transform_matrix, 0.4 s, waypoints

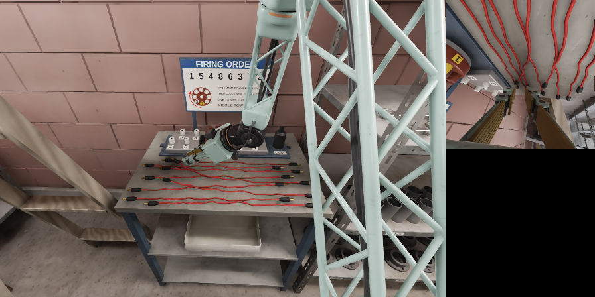R 709 199 93, 50 59 -63, -81 58 -10, 27. Base. Head -12 37. Camera 65 192 612, 78 -17 -60, -21 -98 0
matrix: -0.303 -0.811 0.501 0.709 -0.564 0.576 0.592 0.199 -0.768 -0.103 -0.632 0.093; gripper: 0.027
base: 0.000 0.000 0.000
head: -0.211 0.643

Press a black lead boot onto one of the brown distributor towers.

matrix: -0.426 -0.667 0.612 0.726 -0.387 0.745 0.543 0.210 -0.818 -0.006 -0.576 0.070
head: -0.212 0.643
